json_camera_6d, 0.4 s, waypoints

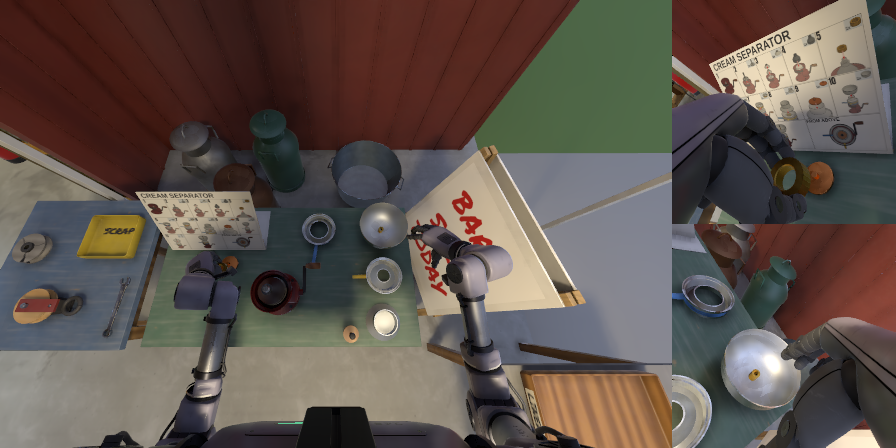R 280 83 721, 0 36 93, -50 -81 32, 96, tips 15 -12 123, 26 105 124, 5 106 125, -16 106 122, -40 102 103. L -378 144 731, 0 36 93, 62 73 -29, 32, tips 15 -23 124, 23 -70 125, 5 -71 125, -12 -42 56, -28 -40 51. Base. Head 0 69. Camera 987, 0 -36 -93
{"right": {"position": [0.280, 0.083, 0.721], "rotation": [-0.866, 0.466, -0.180, -0.500, -0.806, 0.316], "gripper": 0.096, "thumb": [0.015, -0.012, 0.123], "index": [0.026, 0.105, 0.124], "middle": [0.005, 0.106, 0.125], "ring": [-0.016, 0.106, 0.122], "little": [-0.040, 0.102, 0.103]}, "left": {"position": [-0.378, 0.144, 0.731], "rotation": [0.787, -0.575, 0.223, 0.616, 0.733, -0.287], "gripper": 0.032, "thumb": [0.015, -0.023, 0.124], "index": [0.023, -0.070, 0.125], "middle": [0.005, -0.071, 0.125], "ring": [-0.012, -0.042, 0.056], "little": [-0.028, -0.040, 0.051]}, "base": [0.000, 0.000, 0.000], "head": [0.001, 1.200]}

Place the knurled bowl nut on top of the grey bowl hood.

{"right": {"position": [0.281, 0.084, 0.721], "rotation": [-0.869, 0.461, -0.183, -0.496, -0.808, 0.319], "gripper": 0.096, "thumb": [0.015, -0.012, 0.123], "index": [0.026, 0.105, 0.124], "middle": [0.005, 0.106, 0.125], "ring": [-0.016, 0.106, 0.122], "little": [-0.040, 0.102, 0.103]}, "left": {"position": [-0.377, 0.144, 0.731], "rotation": [0.787, -0.575, 0.223, 0.616, 0.733, -0.287], "gripper": 0.018, "thumb": [0.018, -0.050, 0.115], "index": [0.022, -0.056, 0.121], "middle": [0.005, -0.058, 0.120], "ring": [-0.012, -0.042, 0.056], "little": [-0.027, -0.040, 0.051]}, "base": [-0.041, -0.086, 0.002], "head": [-0.002, 1.200]}
